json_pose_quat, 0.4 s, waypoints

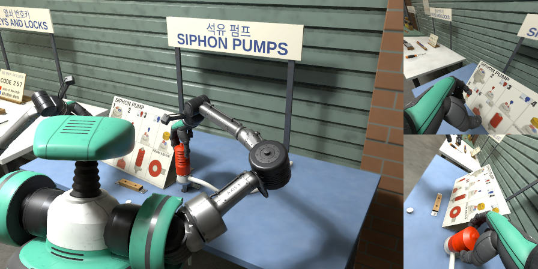R 548 -68 168, 0 -1 -100, 65 76 -1, 54, tips 15 12 125, 24 81 125, 6 81 125, -10 40 66, -22 39 59. L 520 255 262, 50 -50 -71, -70 -71 0, 34, tips 15 -13 125, 15 -81 126, 6 -43 74, -10 -40 66, -21 -39 59. Base. Camera -512 -525 786, 85 30 -44, 32 -95 -4
{"right": {"position": [0.548, -0.068, 0.168], "rotation": [0.002, 0.347, 0.938, -0.006], "gripper": 0.054, "thumb": [0.015, 0.012, 0.125], "index": [0.024, 0.081, 0.125], "middle": [0.006, 0.081, 0.125], "ring": [-0.010, 0.040, 0.066], "little": [-0.022, 0.039, 0.059]}, "left": {"position": [0.520, 0.255, 0.262], "rotation": [0.145, 0.855, -0.351, 0.353], "gripper": 0.034, "thumb": [0.015, -0.013, 0.125], "index": [0.015, -0.081, 0.126], "middle": [0.006, -0.043, 0.074], "ring": [-0.010, -0.040, 0.066], "little": [-0.021, -0.039, 0.059]}, "base": [0.000, 0.000, 0.000]}

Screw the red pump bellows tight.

{"right": {"position": [0.548, -0.068, 0.166], "rotation": [0.000, -0.095, 0.995, -0.003], "little": [-0.021, 0.039, 0.058]}, "left": {"position": [0.521, 0.254, 0.262], "rotation": [0.144, 0.855, -0.352, 0.352], "gripper": 0.035, "ring": [-0.010, -0.040, 0.065], "little": [-0.021, -0.039, 0.060]}}
